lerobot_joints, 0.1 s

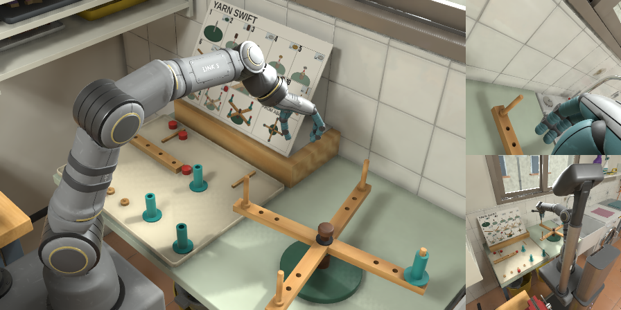R joints 41 15 42 90 -49 55 69, 548 -119 276, 8 -4 -100, 64 -77 8, 38, tips 12 14 105, 18 64 105, 3 65 106. Torso joints 579. Base. Camera -265 -717 991, 57 56 -61, 70 -72 0
{"j1.pos": 40.5, "j2.pos": 15.4, "j3.pos": 41.5, "j4.pos": 90.4, "j5.pos": -48.9, "j6.pos": 55.2, "j7.pos": 69.0, "grip.pos": 47, "thumb_x.pos": 12.1, "thumb_y.pos": 13.9, "thumb_z.pos": 104.7, "index_x.pos": 17.8, "index_y.pos": 64.5, "index_z.pos": 105.3, "middle_x.pos": 2.9, "middle_y.pos": 64.5, "middle_z.pos": 105.5, "t1.pos": 579.5, "forward.pos": 0.0, "left.pos": 0.0, "turn_left.pos": 0.0}

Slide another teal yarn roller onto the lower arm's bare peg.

{"j1.pos": 37.2, "j2.pos": 5.1, "j3.pos": 43.3, "j4.pos": 101.3, "j5.pos": -44.5, "j6.pos": 60.5, "j7.pos": 79.7, "grip.pos": 47, "thumb_x.pos": 12.2, "thumb_y.pos": 13.5, "thumb_z.pos": 104.6, "index_x.pos": 17.8, "index_y.pos": 65.3, "index_z.pos": 105.0, "middle_x.pos": 3.0, "middle_y.pos": 64.6, "middle_z.pos": 105.5, "t1.pos": 579.5, "forward.pos": 0.0, "left.pos": -0.1, "turn_left.pos": 0.0}
